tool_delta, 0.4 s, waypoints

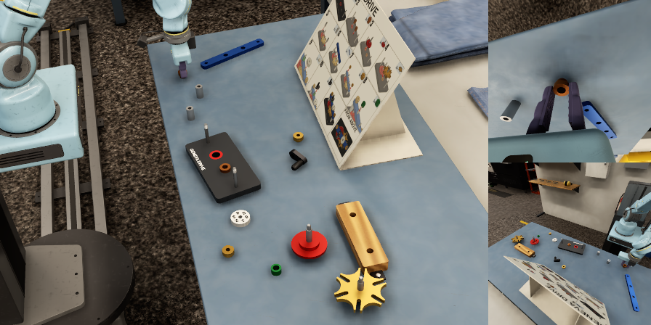R -240 1041 1578, 0 100 0, -20 0 98, 23. Camera 1064, -5 66 75, 100 7 0

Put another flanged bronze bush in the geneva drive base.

R499500494501498500477
